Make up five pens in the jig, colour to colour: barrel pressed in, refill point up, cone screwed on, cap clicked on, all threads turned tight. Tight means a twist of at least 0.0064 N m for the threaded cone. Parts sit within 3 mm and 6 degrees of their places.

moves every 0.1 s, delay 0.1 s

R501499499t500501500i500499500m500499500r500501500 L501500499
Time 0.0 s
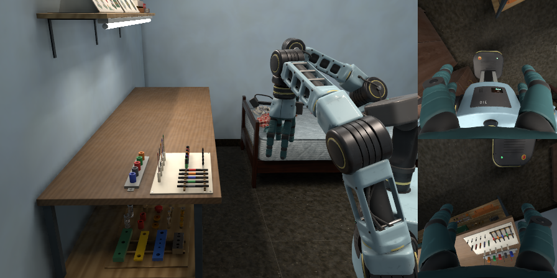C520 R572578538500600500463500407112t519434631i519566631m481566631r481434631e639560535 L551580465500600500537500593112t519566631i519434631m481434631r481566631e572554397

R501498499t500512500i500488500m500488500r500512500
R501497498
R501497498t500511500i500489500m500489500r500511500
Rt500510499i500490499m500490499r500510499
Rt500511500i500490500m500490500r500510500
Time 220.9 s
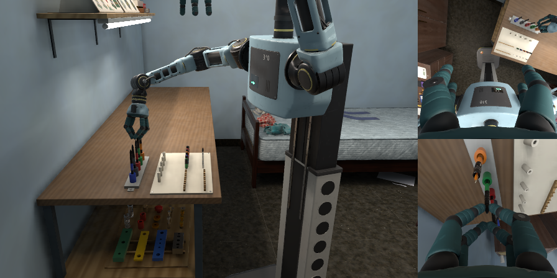C520 R427614576484593467590500457003t519490631i519509631m481505631r481493631e497543636 L492494500500600500468500595112t519566631i519434631m481434631r481566631e552468462

R497498504498581502500
R497498505499581502500
R498498504499577502500
R499498504499568503500
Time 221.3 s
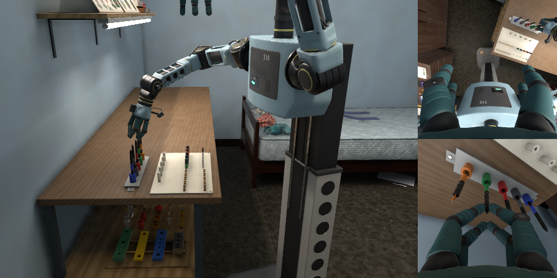C520 R425614578463592489529500404003t519490631i519509631m481505631r481493631e497543637 L492494500500600500468500595112t519566631i519434631m481434631r481566631e552468462

R500498504499552503500
R500498502500532502500
hold
hold
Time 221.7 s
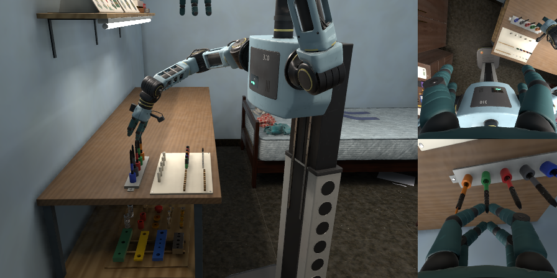C520 R425614580460592506485500401003t519490631i519509631m481505631r481493631e495546634 L492494500500600500468500595112t519566631i519434631m481434631r481566631e552468462

hold
R501499500500501500500
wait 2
R502499499500497500500t500502499i500496498m500497498r500503498
R502499499500492500500t500501500i500501500m500501500r500501500
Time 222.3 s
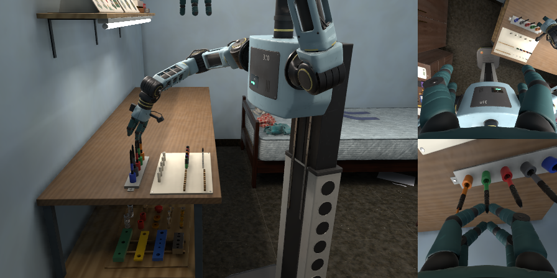C520 R425614580460592507483500402003t519490631i519509631m481505631r481493631e494546634 L492494500500600500468500595112t519566631i519434631m481434631r481566631e553468462

R502499498500481500500t500498500i500502500m500502500r500498500
R501499496500467500500t500496500i500504500m500504500r500496500
R502499495500450499500t500492500i500507500m500510500r500492500
R503499494500436499500t500494500m500509500
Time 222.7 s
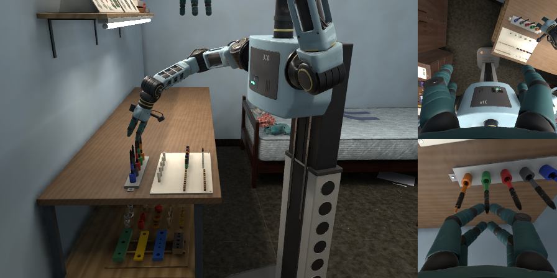C520 R425614579460592498504500400009t519487631i519512632m481508631r481490631e497544636 L492494500500600500468500595112t519566631i519434631m481434631r481566631e553468462

R504499494500426499500t500497500i500504500r500494500
R505498494499422500500i500501499
R505498494499420501500t500501500
R506497495499419501500
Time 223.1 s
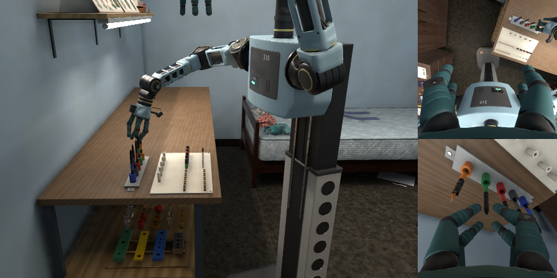C520 R426614577474593473571499429018t519483631i519517631m481516631r481484631e498543637 L492494500500600500468500595112t519566631i519434631m481434631r481566631e552468462

R507498495499419500500e477509480
R508497497499418500500
R509498498498418499500
R509498500499418499500
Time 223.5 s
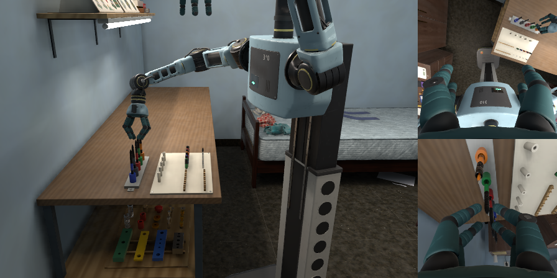C520 R428614576503593463600499506017t519483631i519517631m481516631r481483631e491546631 L492494500500600500468500595112t519566631i519434631m481434631r481566631e553468462

R509498502499419499500
R508498503500419499500
R506498504500419499500
R505498506500419499500
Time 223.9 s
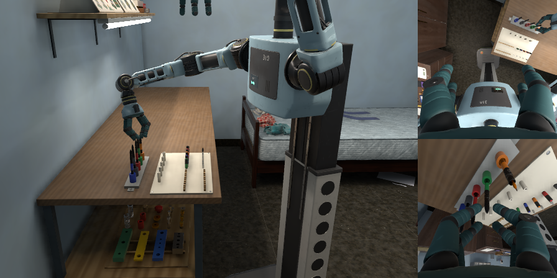C520 R431614577532592477561498579017t519483631i519517631m481516631r481483631e482549619 L492494500500600500468500595112t519566631i519434631m481434631r481566631e553468462

R503498507501419499500
R502499507501419499500
R500499507501419500500
R498499507501419500500
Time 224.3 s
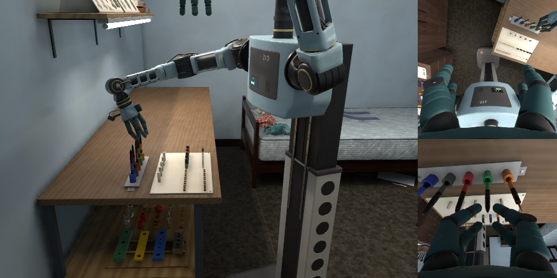C520 R432614580539592509482498598017t519483631i519517631m481516631r481483631e477548610 L492494500500600500468500595112t519566631i519434631m481434631r481566631e553468462

R497499506501419499500
R496498505501419499500
R495499503501419499500
R494499502500420499500
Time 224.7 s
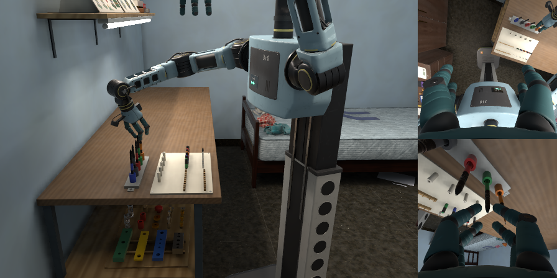C520 R430614583519592536414498551017t519483631i519517631m481516631r481483631e477546612 L492494500500600500468500595112t519566631i519434631m481434631r481566631e553468462

R494499500500420499500e512486526
R495499499501421499500e515488528
R496499497501429499500e517489528
R497499497501440499500e516493524
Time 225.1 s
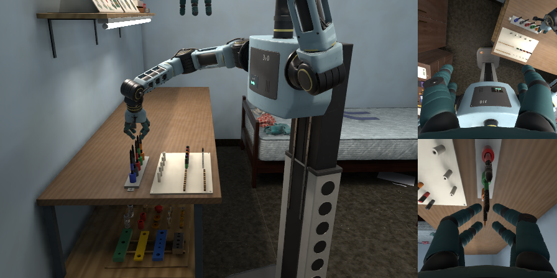C520 R427614583486591538405498469017t519483631i519517631m481516631r481483631e482543621 L492494500500600500468500595112t519566631i519434631m481434631r481566631e553468462

R499499497500460499500
hold
R501499498500491500500
hold
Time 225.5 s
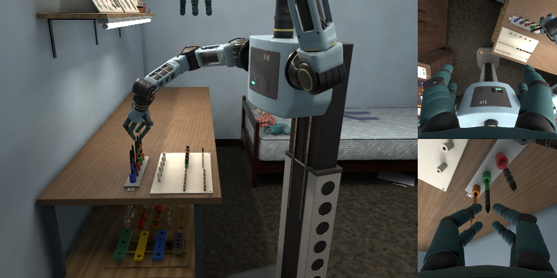C520 R426614582472591529426499432017t519483631i519517631m481516631r481483631e485541625 L492494500500600500468500595112t519566631i519434631m481434631r481566631e552468462

R501499499
hold
hold
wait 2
Rt500506500i500496500m500495500r500504500
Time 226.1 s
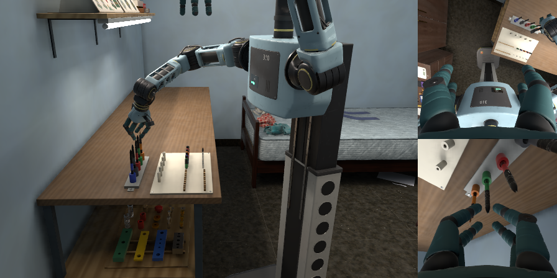C520 R426614582472591529427499431017t519483631i519517631m481516631r481483631e485541625 L492494500500600500468500595112t519566631i519434631m481434631r481566631e553468462

hold
R501500499t500506500i500496500m500495500r500504500
Rt500506500i500496500m500495500r500505500
Rt500506500i500496500m500495500
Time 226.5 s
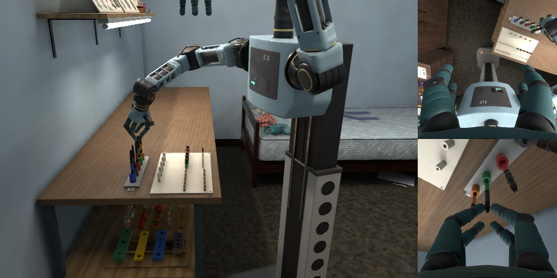C520 R426614582472591529427499431007t519490632i519513631m481511631r481488631e485541625 L492494500500600500468500595112t519566631i519434631m481434631r481566631e553468462

Rt500501499i500496500m500495500r500504500
Ri500501500m500495500r500505500
Rt500499499m500496500
R501499500r500505500
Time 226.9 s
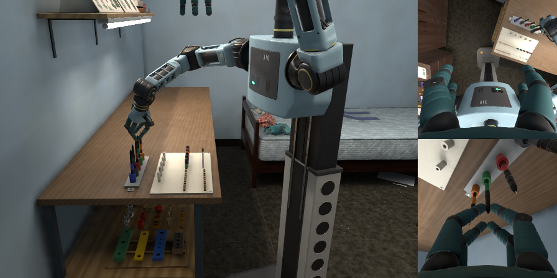C520 R426614582472591529427499431007t519490631i519513631m481506632r481492631e485541625 L492494500500600500468500595112t519566631i519434631m481434631r481566631e552468462

Rt500503499i500495498m500496498r500503498
Rt500504499i500493498m500495497r500504498
hold
R502499500500508500500
R503499500500521500500
